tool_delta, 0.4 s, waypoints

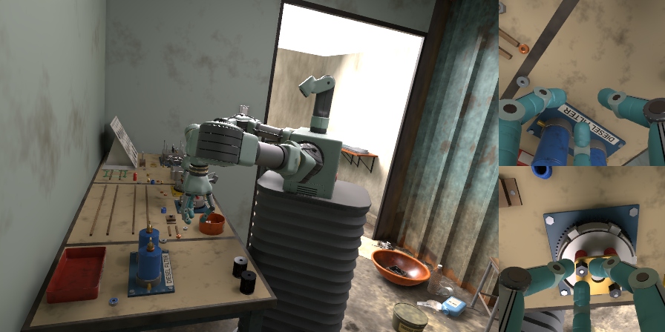R -206 450 1281, 0 100 0, 28 0 96, 18, tips 0 -17 146, 15 8 147, -15 8 147. L -126 423 921, 0 100 0, 100 0 -3, 37, tips 0 27 147, 23 -13 147, -23 -13 147. Base. Camera 550, 3 24 97, 99 -13 0

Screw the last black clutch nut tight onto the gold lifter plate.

R500500500500500382499t500500500i500500500m500500500 L500500500500500500501t500500501i500500500m500499500 B500500500
